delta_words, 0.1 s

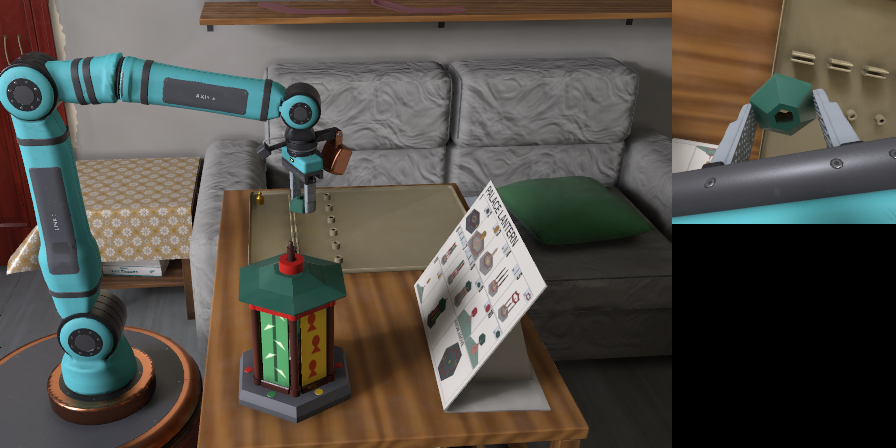R -70 747 1547, 0 100 1, -49 -1 87, 56. Base. Camera 931, 0 46 89, 100 0 0

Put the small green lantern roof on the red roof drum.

R up 25 near 60 tipnear 1 ccw 1 close 10
